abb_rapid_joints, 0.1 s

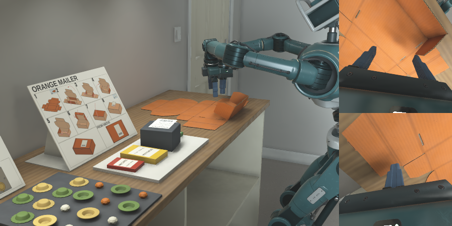R joints 101 35 -108 73 -71 80 -127, 555 -205 55, -4 12 -99, 31 94 10, 0. L joints 105 26 -99 83 -70 81 -93, 510 69 121, -1 -19 -98, -52 84 -15, 90. Torso joints 358. Base. Camera -134 1888 548, 41 -87 -27, -90 -43 0
T_ROB_R: MoveAbsJ [101.2,34.8,-107.6,73.3,-71.0,79.8,-126.6], vmax, fine, tool0;
T_ROB_R: g_MoveTo 0.0;
T_ROB_L: MoveAbsJ [104.9,25.8,-99.0,83.0,-70.0,80.8,-92.9], vmax, fine, tool0;
T_ROB_L: g_MoveTo 90.0;
Set_torso [357.7];
Set_base [0.0,0.0,0.0];

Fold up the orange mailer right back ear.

T_ROB_R: MoveAbsJ [99.8,28.2,-107.7,63.5,-74.7,82.8,-144.2], vmax, fine, tool0;
T_ROB_R: g_MoveTo 1.0;
T_ROB_L: MoveAbsJ [102.7,19.0,-99.7,75.7,-73.0,83.4,-107.4], vmax, fine, tool0;
Set_base [-0.1,0.0,0.0];
